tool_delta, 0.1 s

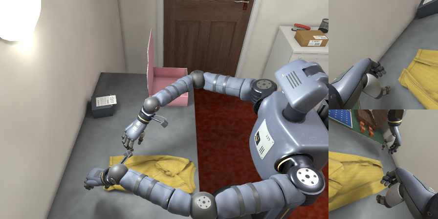R -128 973 740, -10 100 2, -69 -6 -72, 35, tips 14 22 125, 21 72 126, 4 72 125, -13 72 122, -28 74 109. L -257 976 540, -7 100 4, 91 8 -41, 35, tips 15 -22 124, 21 -72 125, 4 -72 125, -13 -72 122, -28 -74 109. Base. Camera 1879, 1 70 71, 100 -1 0

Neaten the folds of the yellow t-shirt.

R533489499501502496499t500500500i500500500m500499500r500500500l500500500 L494503500500503495501t500500500i500500500m500500500r500500500l500500500 B500500500
